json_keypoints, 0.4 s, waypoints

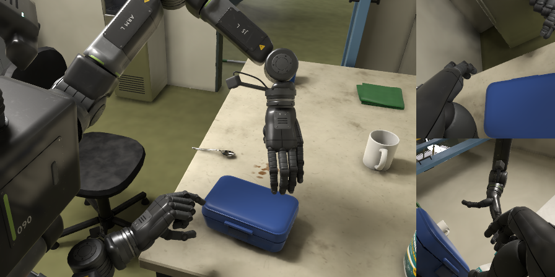R 345 153 865, 73 53 -44, 11 54 83, 37, tips 15 11 124, 15 82 125, 6 44 74, -10 40 66, -21 39 59. L 474 301 918, -1 6 -100, -31 95 6, 96, tips 15 37 106, 21 -130 107, 4 -130 108, -13 -131 105, -30 -124 85. Camera 533 -383 1471, -24 78 -58, 96 29 1
{"right": {"points": [257.6, 89.8, 918.2, 341.3, 137.5, 841.4, 347.8, 168.3, 888.4], "thumb": [15.2, 11.3, 124.3], "index": [15.0, 82.1, 125.1], "middle": [5.8, 43.7, 74.4], "ring": [-10.0, 39.7, 66.0], "little": [-21.3, 39.2, 59.2]}, "left": {"points": [475.7, 293.7, 1038.0, 456.4, 355.9, 921.7, 491.8, 245.7, 914.7], "thumb": [15.4, 36.5, 105.8], "index": [21.0, -129.9, 107.1], "middle": [3.9, -130.4, 108.2], "ring": [-12.8, -130.6, 104.5], "little": [-30.4, -123.6, 85.2]}}

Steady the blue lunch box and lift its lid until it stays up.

{"right": {"points": [257.4, 89.7, 917.9, 341.2, 137.6, 841.2, 347.6, 168.2, 887.9], "thumb": [15.3, 11.3, 124.3], "index": [15.1, 81.7, 125.1], "middle": [6.0, 43.7, 74.6], "ring": [-10.1, 39.9, 66.8], "little": [-20.9, 39.2, 59.5]}, "left": {"points": [475.4, 248.1, 993.6, 471.5, 337.0, 894.4, 475.8, 225.6, 862.2], "thumb": [15.0, 36.4, 106.5], "middle": [3.9, -130.4, 108.1], "ring": [-12.7, -130.5, 104.7], "little": [-30.9, -124.7, 83.6]}}
